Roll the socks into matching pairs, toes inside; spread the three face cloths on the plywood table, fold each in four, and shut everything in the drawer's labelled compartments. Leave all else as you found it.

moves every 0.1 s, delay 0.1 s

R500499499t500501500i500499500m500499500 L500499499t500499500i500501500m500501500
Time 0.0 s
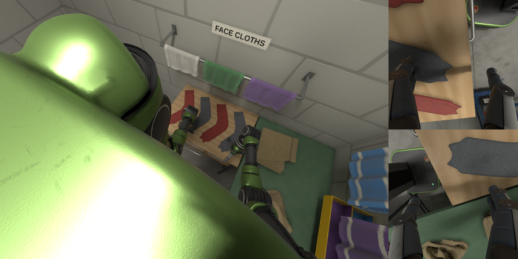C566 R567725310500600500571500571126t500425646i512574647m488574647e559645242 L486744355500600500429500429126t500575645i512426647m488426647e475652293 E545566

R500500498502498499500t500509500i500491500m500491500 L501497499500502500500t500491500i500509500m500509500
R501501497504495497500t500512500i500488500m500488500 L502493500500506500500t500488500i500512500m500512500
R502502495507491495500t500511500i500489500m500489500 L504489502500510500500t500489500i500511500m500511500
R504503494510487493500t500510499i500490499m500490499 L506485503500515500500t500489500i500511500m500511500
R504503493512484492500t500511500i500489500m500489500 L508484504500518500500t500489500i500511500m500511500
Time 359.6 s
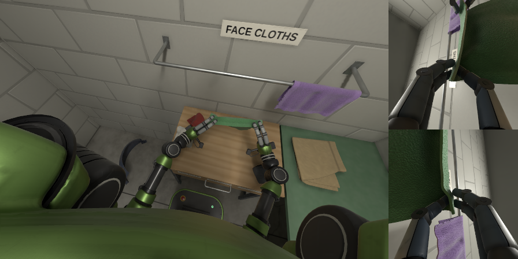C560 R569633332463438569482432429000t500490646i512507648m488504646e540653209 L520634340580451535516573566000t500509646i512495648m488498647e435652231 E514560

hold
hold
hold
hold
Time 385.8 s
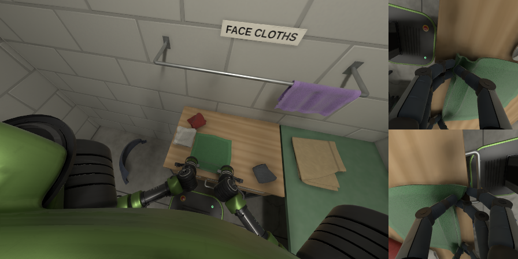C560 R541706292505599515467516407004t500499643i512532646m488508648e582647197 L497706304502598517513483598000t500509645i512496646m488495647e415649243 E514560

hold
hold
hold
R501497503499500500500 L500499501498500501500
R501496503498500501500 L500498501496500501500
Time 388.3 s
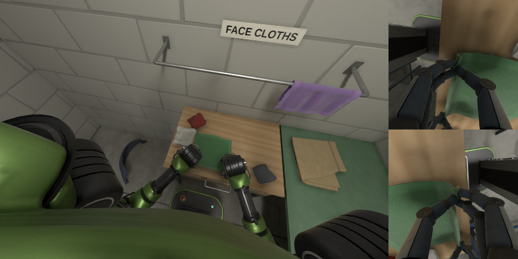C560 R541697296495599485470484406000t500500643i512517644m488509649e563653206 L496697307497599485517516597000t500509645i512496646m488495647e430654244 E514560

R508488529484502505500i500492497 L506488529483498503500
R508491530483502505500 L507490530483498503500
R508493531483502506500 L507493531483497502500
R508495531484503506500 L507494532483497502500
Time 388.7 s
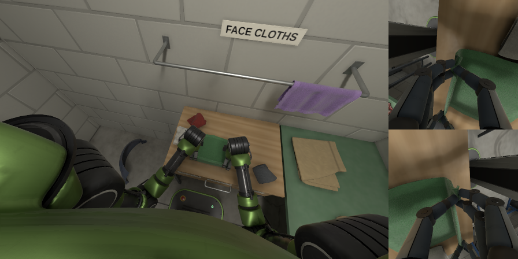C560 R543693306488593464470462412000t500501643i512517644m488509649e556657225 L498693317494593463514538592000t500509645i512496646m488495647e445657255 E514560

R508496532484503506500 L507496533484497502500
R508497532484503506500 L507497533484497502500
R509498531485503505500 L507498532484497502500
R509499531486503505500 L506499531485497502500
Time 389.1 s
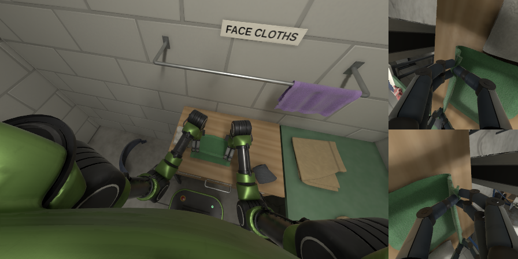C560 R545692316480583448471444422000t500501643i512517644m488509649e554656245 L501692327494584445510555583000t500509644i512496646m488495647e456656270 E514560

R508501530488502505500 L506501530487498502500
R508504530489502504500 L506504530489498501500
R508506529490501504500 L506506529490498501500
R508508528491502504500 L506508528490498501500
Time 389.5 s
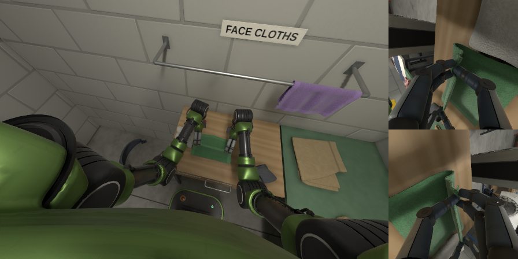C560 R550691327473573437472432433000t500501643i512517644m488510649e557651263 L505691339493574433507568573000t500509644i512496646m488495647e465650287 E514560

R507509526491502504500 L506509527490498501500
R506510524491502504500 L505510525490498501500
R506510522493501503500 L504510522492499500500
R505509519 L504510520495499500500
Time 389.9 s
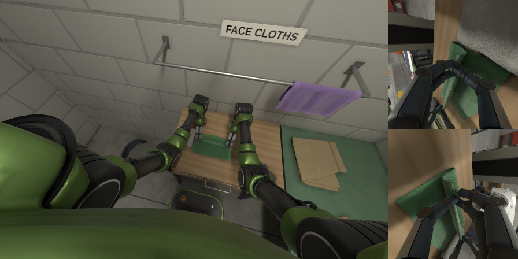C560 R552694336469564430474423442000t500501643i512517644m488510649e559645276 L507694347494564424505576564000t500509644i512496646m488495647e470644300 E514560

R505509517498500501500 L504509518
R504509516 L503509517499500500500
R504510515499500500500 L503510516499500500500
R504511514498500500500 L503511515498500501500
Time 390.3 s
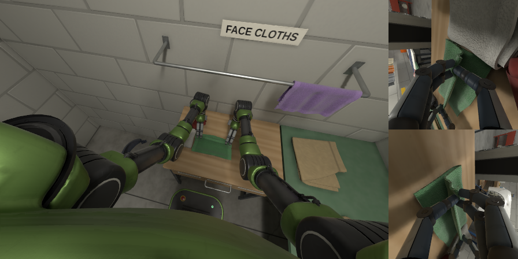C560 R553697342468561428475421444000t500501643i512517644m488510649e560639286 L508697354494561421504579561000t500508644i512496646m488495647e473638308 E514560

R504511513 L503511512
R503511510499500501500 L502509510499500500500
R502509507 L501508507
R501506504 L500505504500500500500
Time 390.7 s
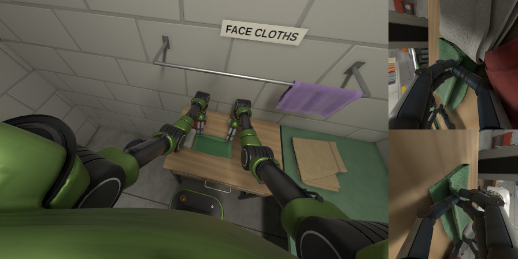C560 R555701346467558426476419447000t500501643i512517644m488510649e561633293 L510701358494559419504581559000t500508644i512496646m488495647e476632316 E514560

L499503501
L499502500
hold
hold
